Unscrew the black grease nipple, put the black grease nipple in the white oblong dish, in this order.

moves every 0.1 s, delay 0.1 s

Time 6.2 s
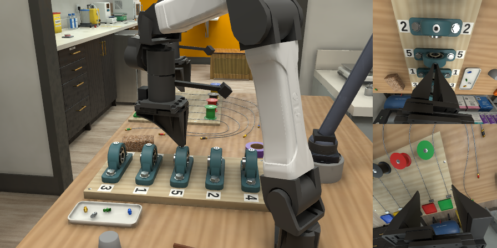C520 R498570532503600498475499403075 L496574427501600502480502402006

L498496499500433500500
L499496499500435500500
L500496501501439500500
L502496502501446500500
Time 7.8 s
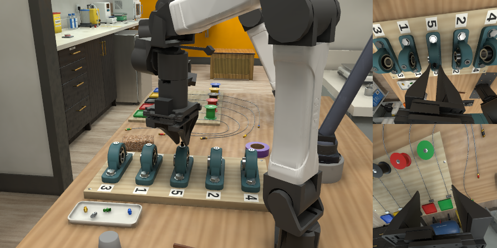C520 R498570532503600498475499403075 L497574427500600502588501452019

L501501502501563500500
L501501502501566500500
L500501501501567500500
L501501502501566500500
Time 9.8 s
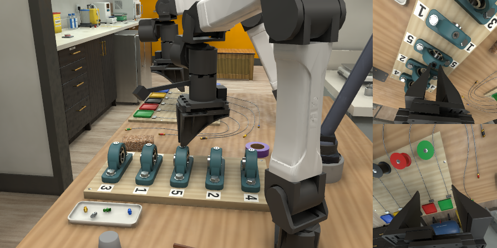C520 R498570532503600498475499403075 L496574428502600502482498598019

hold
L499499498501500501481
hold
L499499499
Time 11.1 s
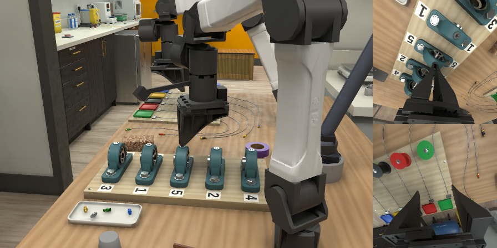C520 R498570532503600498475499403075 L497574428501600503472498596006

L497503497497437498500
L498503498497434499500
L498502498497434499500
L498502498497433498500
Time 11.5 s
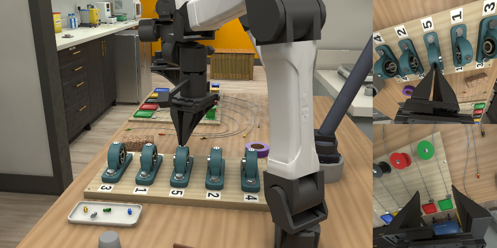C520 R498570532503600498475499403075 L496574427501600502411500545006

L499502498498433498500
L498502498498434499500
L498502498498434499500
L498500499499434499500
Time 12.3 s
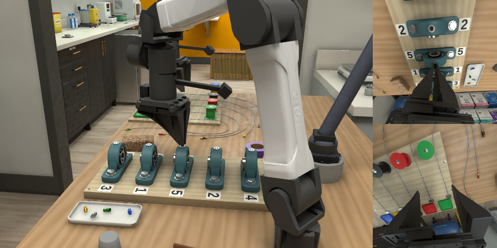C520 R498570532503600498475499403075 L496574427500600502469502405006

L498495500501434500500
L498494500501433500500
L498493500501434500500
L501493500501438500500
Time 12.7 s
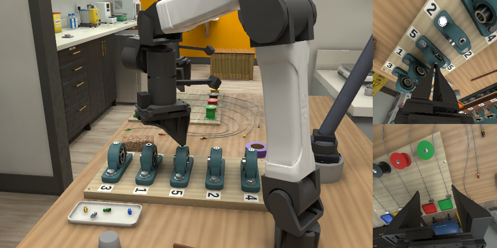C520 R498570532503600498475499403075 L496574427501600501552500414006

L503492501501447501500
L502492500501465501500
hold
hold
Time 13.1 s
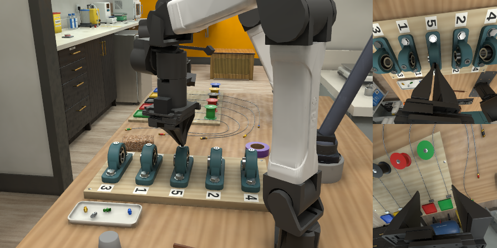C520 R498570532503600498475499403075 L497574428501600500591499458006

hold
L500500500500500500500
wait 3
L500499500500500500513
hold
hold
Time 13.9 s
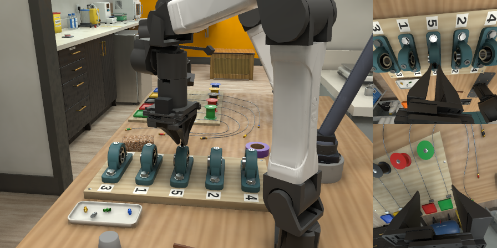C520 R498570532503600498475499403075 L496574427502600500591499459019

hold
L500500501502507501500
L498500502503525502500
L499501502503544501500
L501501501501557500500
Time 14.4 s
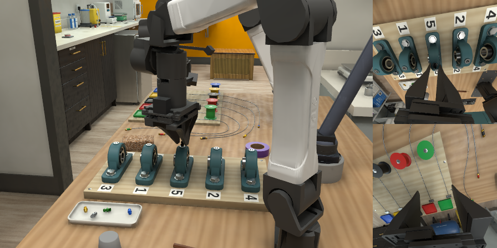C520 R498570532503600498475499403075 L496574428500600502586501448019

L502500501500564499500
L501500501501566500500
L501500501501567500500
L501501502501567500500
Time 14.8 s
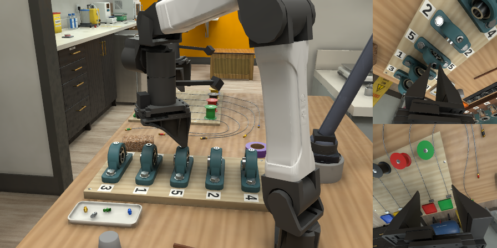C520 R498570532503600498475499403075 L497574427501600501524501403019

L501501503501566500500
L501501503502567500500
L501501502502567500500
L500499502502566502500
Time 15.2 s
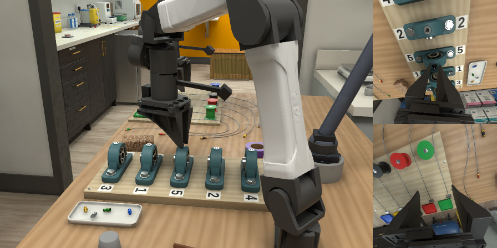C520 R498570532503600498475499403075 L497574427501600502441502419019

L500497503503565502500
L500498503503566502500
L501498502503567502500
L502498502502567502500
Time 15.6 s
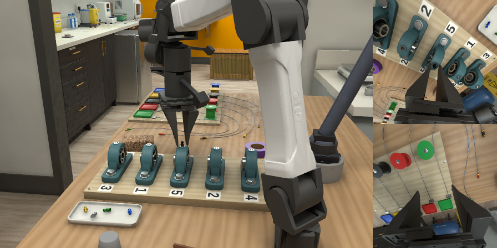C520 R498570532503600498475499403075 L496574428502600503400502491019

L502497502502566502500
L502498502502566502500
L502498501502564502500
L500499500502560502500
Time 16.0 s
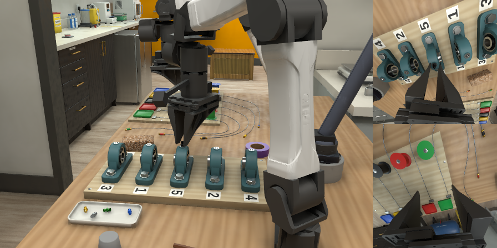C520 R498570532503600498475499403075 L496574428502600502429499570019

L499499499502548502481
L500499500501528501500
L499499499501511501500
hold
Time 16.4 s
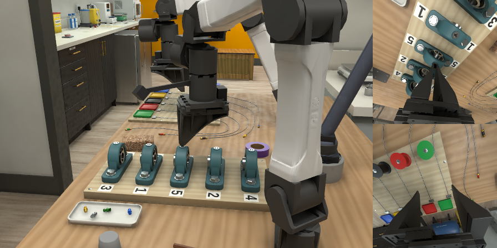C520 R498570532503600498475499403075 L496574428502600502484498599006

L500500500501493500500
L502502501499475499500
L502504501497455498500
L499504499497442497500
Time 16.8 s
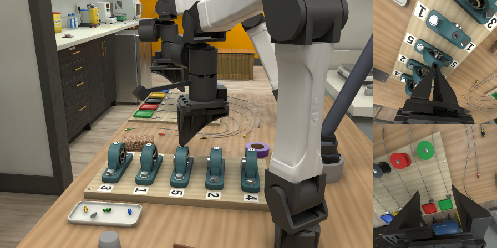C520 R498570532503600498475499403075 L497574428501600503474498597006

L498503498497435498500
L499503498497434498500
L500503499498433498500
L500503499498433498500
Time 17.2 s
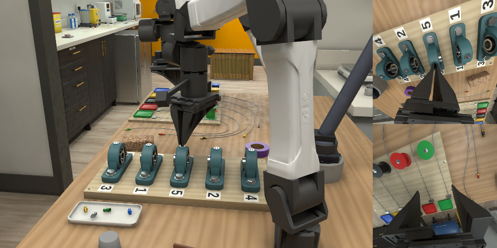C520 R498570532503600498475499403075 L496574427502600502413501549006

L499503499498434498500
L499503499498434498500
L499502500498434498500
L499500500500433498500
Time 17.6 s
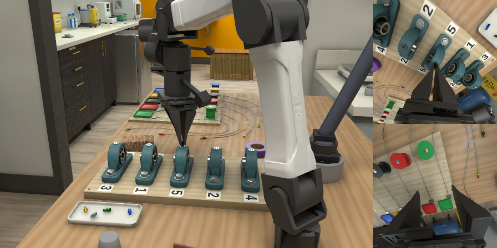C520 R498570532503600498475499403075 L496574427501600503406502466006

L498498500501433499500
L498498500501434500500
L499497500501434500500
L498496500501433500500
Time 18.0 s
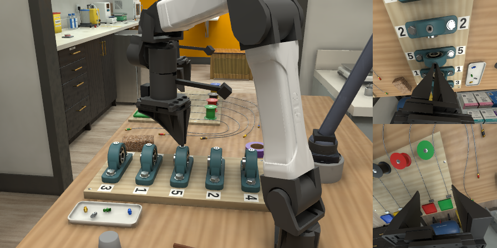C520 R498570532503600498475499403075 L496574427500600502465502407006

L498495500501434499500
L498494500501434500500
L499493500501436500500
L501493500501441500500
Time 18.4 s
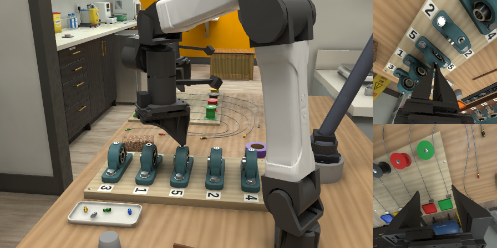C520 R498570532503600498475499403075 L496573427501600501548501413006

L503493501501452500500
L502493500501472501500
hold
hold
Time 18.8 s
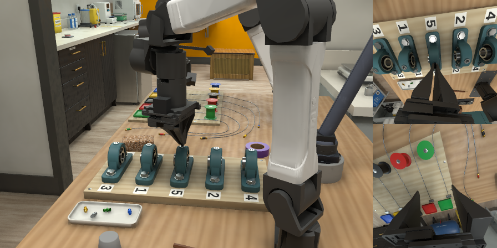C520 R498570532503600498475499403075 L497573428501600501589499455006

L500500500500500500500
hold
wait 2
L500500500500500500513
hold
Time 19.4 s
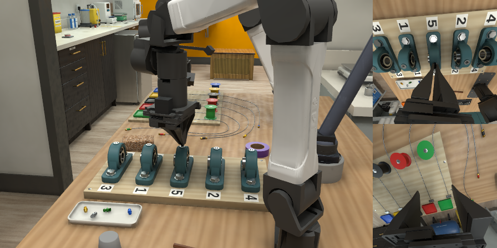C520 R498570532503600498475499403075 L496574428502600501591499459007

hold
L499500501501512502500
L496501502502531502500
L498501502502550501500
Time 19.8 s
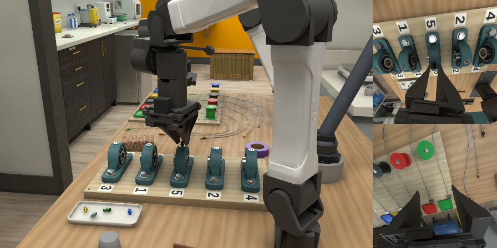C520 R498570532503600498475499403075 L497574428501600501587500451019

L500501502501560500500
L502501501501565500500
L500501500501565500500
L501501501501566500500
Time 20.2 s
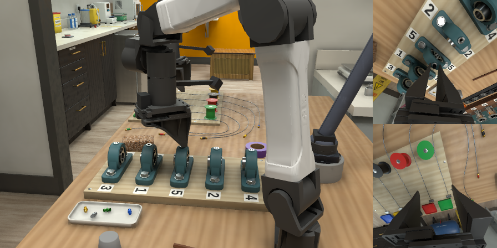C520 R498570532503600498475499403075 L497574427501600502528501404019

L501501502501567500500
L501501502501567500500
L500501503502566500500
L500499503502566501500
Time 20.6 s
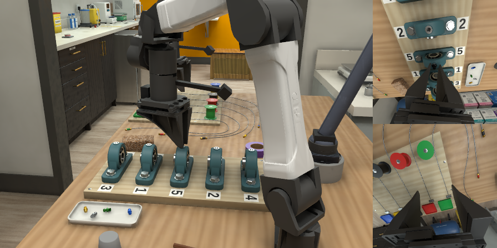C520 R498570532503600498475499403075 L497574427502600501445502416019

L500497503503567502500
L500497503503567502500
L500497503503567502500
L502497502502566502500
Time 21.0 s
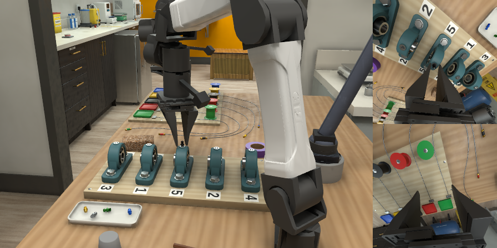C520 R498570532503600498475499403075 L496574428501600503401502488019

L503497502502566502500
L503498502502566502500
L503498501502566502500
L501498501502563502500
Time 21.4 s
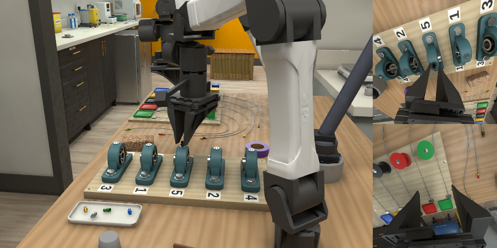C520 R498570532503600498475499403075 L496574428501600502426499567019

L499499499502558502481
L499499499502542502500
L500499499501522501500
hold
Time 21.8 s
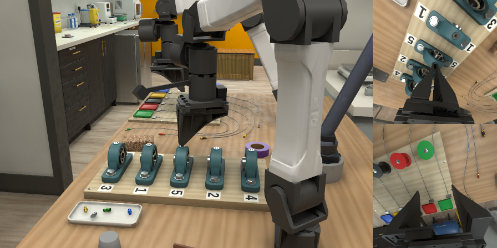C520 R498570532503600498475499403075 L496574428501600503483498598006

hold
L500501501500489499500
L503503501499470498500
L501504500497450498500
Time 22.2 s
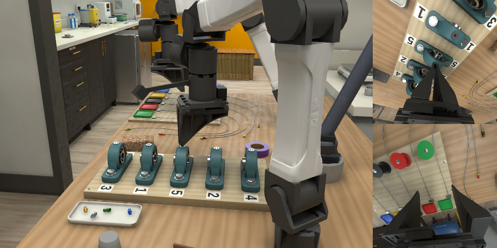C520 R498570532503600498475499403075 L496574428502600503477498597006

L499504499497439498500
L499504498497434498500
L500504500497434498500
L500504500498434498500
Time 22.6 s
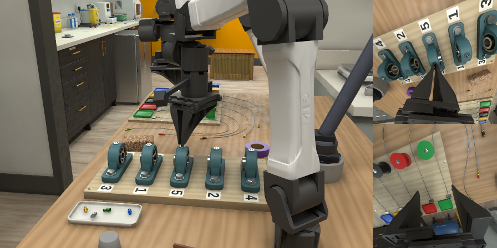C520 R498570532503600498475499403075 L496574427501600502415500553006

L499503500498433498500
L499503500498434498500
L499503501498433498500
L499502501500434499500
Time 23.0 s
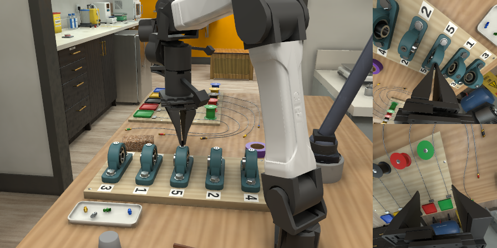C520 R498570532503600498475499403075 L496574427501600502405502470006

L498499502501434500500
L498498501501433500500
L498498501501434500500
L497497501502433500500
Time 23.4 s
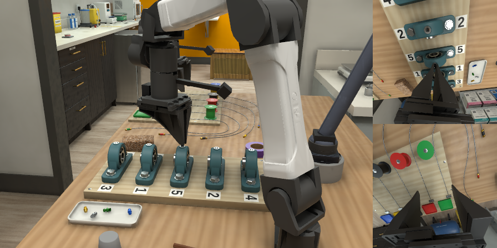C520 R498570532503600498475499403075 L496573427501600502461502408006

L497496501502434500500
L497495500501433501500
L497494500501433501500
L499494501501437500500
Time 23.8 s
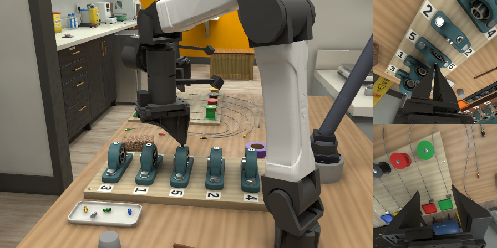C520 R498570532503600498475499403075 L496573427501600501544501410006

L502493501501442500500
L502493500501457501500
L501493499501477501500
hold
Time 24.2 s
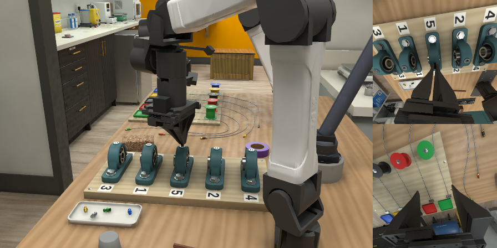C520 R498570532503600498475499403075 L497573428501600501590499457006

hold
L500500500500500500500
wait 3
L500500500500500500513
hold
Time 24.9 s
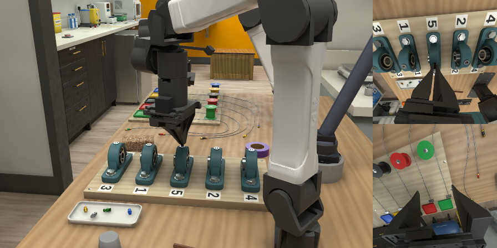C520 R498570532503600498475499403075 L497573428501600501591499459007

hold
hold
L500500500500502500500
L498500500502517501500
L497501501502537501500
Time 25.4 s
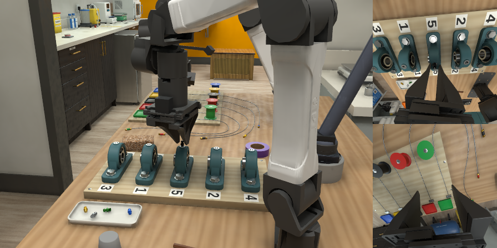C520 R498570532503600498475499403075 L497573428501600501590499457019

L498502501502553501500
L500501502501562500500
L501501501501566500500
L500500502502566500500
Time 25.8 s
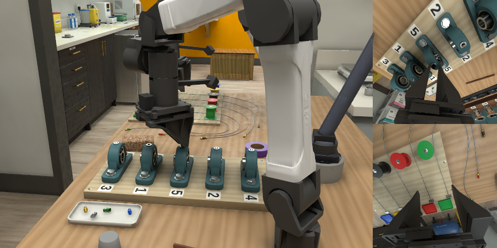C520 R498570532503600498475499403075 L497574427501600501542500409019

L501501502502566500500
L501501503501566500500
L500501503501567500500
L500501503501567500500
